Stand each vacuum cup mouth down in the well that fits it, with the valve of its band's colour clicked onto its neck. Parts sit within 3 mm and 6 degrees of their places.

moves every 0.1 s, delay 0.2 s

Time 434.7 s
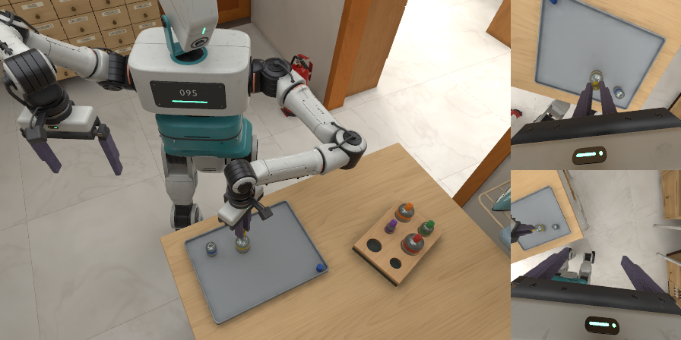C553 R406662373500600500400500503128e359614429 L491732372500600500441501419018e558676404

L500509500
L500508500
L500508500
L500509500
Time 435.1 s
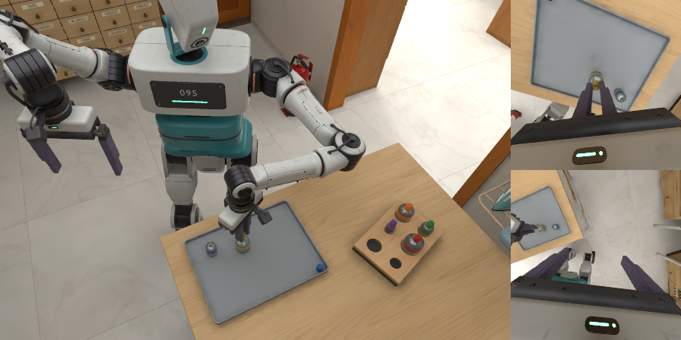C553 R406662373500600500400500503128e359614429 L491736372501600500441501419018e558678404

L500511500
L500511500
L500513500
L500512500
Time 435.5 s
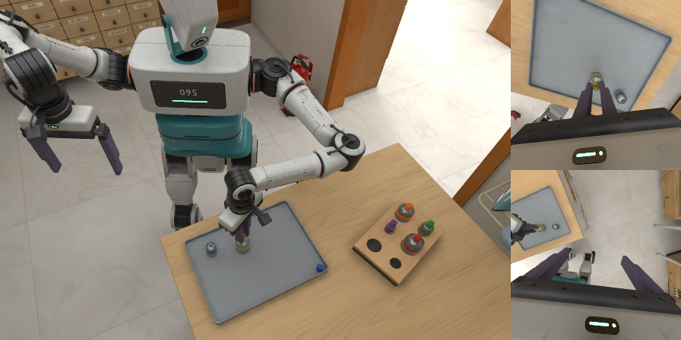C553 R406662374500600500400500503128e359613429 L491738372501600500441500419018e558679405

L500512500
hold
hold
L500502500
L501491500
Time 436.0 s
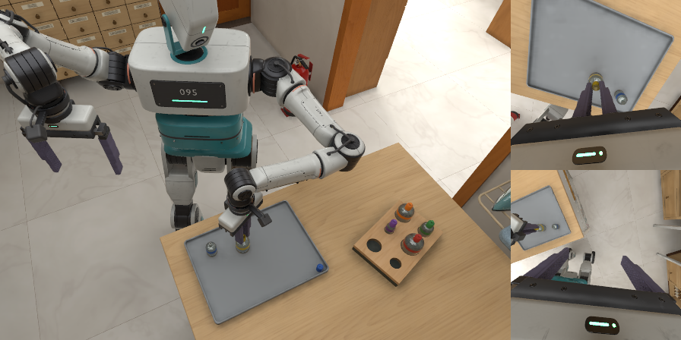C553 R406662374500600500400500503128e359613429 L491739372500600500441500419018e558680405

L507476500
L516466500
L531472500
L544483499
